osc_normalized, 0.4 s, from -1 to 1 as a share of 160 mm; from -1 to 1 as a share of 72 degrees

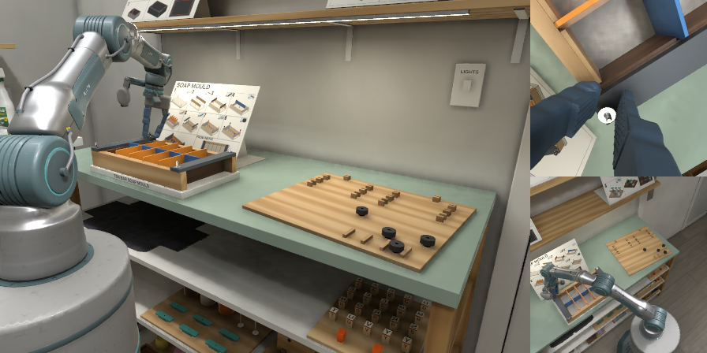R 687 257 94, -10 20 -97, -46 86 23, 20. Base. Camera -398 -600 359, 89 34 -30, 35 -94 1

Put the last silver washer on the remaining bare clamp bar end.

[-0.008, 0.003, 0.095, 0.000, 0.000, 0.000, 0.32, 0.000, 0.000, 0.000]
